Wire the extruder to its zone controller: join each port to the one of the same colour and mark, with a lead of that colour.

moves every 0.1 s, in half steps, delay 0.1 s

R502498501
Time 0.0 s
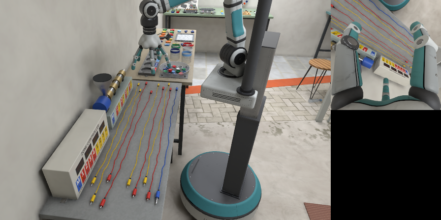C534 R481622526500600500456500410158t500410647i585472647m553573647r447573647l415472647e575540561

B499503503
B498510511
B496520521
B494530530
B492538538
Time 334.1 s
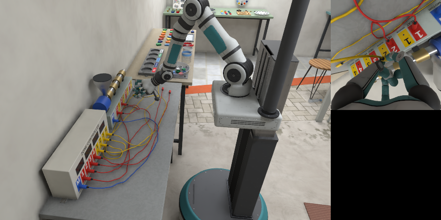C534 R453699571425566508434425507038t500528600i510499644m516522607r483521607l488501646e532564545

R477554440499498486500
R476552463498498490500
R479544481
R486530493500500498500
R491516498
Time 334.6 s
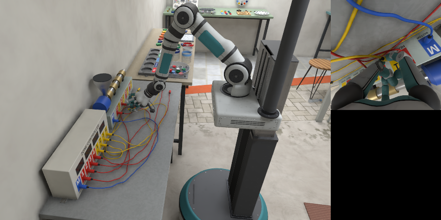C534 R447712558431572506428431506038t500528600i510499644m516522607r483521607l488501646e522572541

R496506501
hold
hold
hold
hold
R496494501
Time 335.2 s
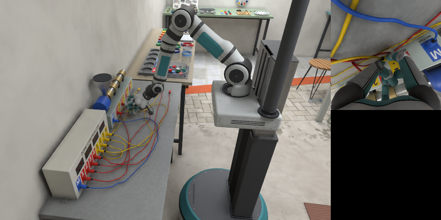C534 R446714558432573506428431506038t500528600i510499644m516522607r483521607l488501646e521573542

R490490502500502500500
R482486502500506500500
R476482502500506498500
R474486502500504500500
R478492503500502500500
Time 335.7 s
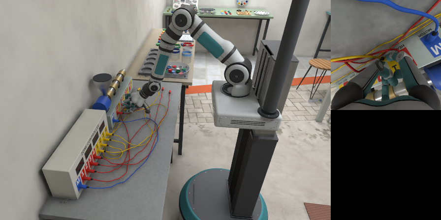C534 R440711559432573508428432509038t500528600i510499644m516522607r483521607l488501646e521572540

R483496504
R488498503
R490498502
R492496502
R494496501
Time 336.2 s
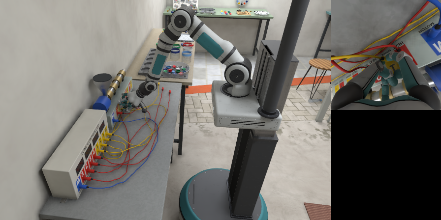C534 R436711560433573508427432510038t500528600i510498644m516522607r483521607l488500646e520573539

R494498499
R494498499
hold
hold
R492496502
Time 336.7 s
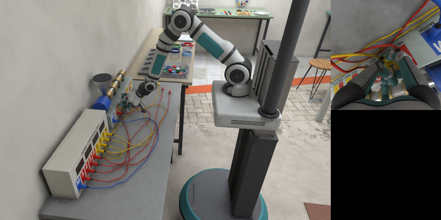C534 R436711560433573508427432510038t500528600i510497644m516522607r483521607l487499646e520573539

R490496502
R486496501
R486496501
R488494501
R488494501500500502500
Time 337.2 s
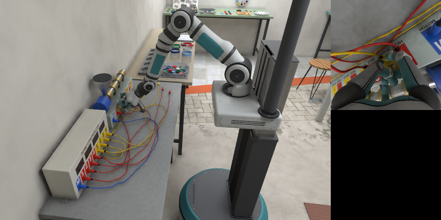C534 R434710560433574508427432510038t500528600i509497644m516522607r483521607l488497646e520574539

hold
hold
hold
Ri510497500l490497500
hold
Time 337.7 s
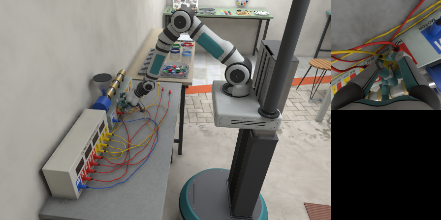C534 R434710560433573509427432510038t500528600i509497643m516522607r483521607l487495646e520574539

Ri509496500l490498500
R498500500i509495499l492498501
Ri509495499l498500501
Ri509495499l501500501
hold
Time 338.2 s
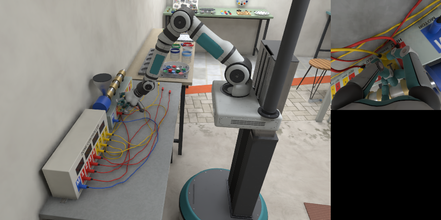C534 R433710560432573508428431509038t500528600i517494638m516521607r484520607l478492647e519574539

hold
hold
R506502499i505500505l501500500
R514502499500500502500i504501505
R524504496501500504500i503503504
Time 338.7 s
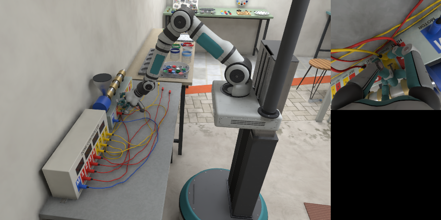C534 R434710560432573508428431509038t500528600i520493641m516521607r483521607l479493647e520574539

R532504496501500504500i504502504
R524500498i505499505
R510498500i501498503
Ri498498501
Ri496499500l499500500
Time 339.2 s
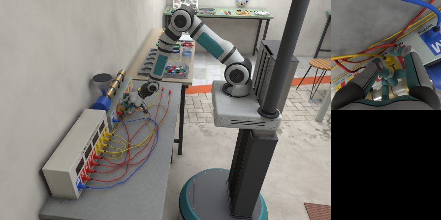C534 R438711559430571508429430509038t500528600i524494646m516521607r483521607l480493647e520573540

hold
hold
R504498501
R508500500500500502500
R508500500i499500501
hold
